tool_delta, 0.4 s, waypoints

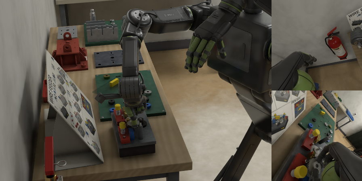R -37 818 1283, 14 99 0, -7 1 100, 8, tips 18 31 106, 18 62 108, 7 45 63, -10 43 56, -22 42 51. L 170 487 1066, 0 100 0, 85 0 53, 96, tips 15 12 123, 21 -106 124, 4 -106 125, -13 -107 122, -28 -104 102. Base. Camera 1766, -2 47 88, 100 4 0

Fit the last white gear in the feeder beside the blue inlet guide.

R502500517500500500492t499504498i501493497m500500500r500500500l501500501 L500500500
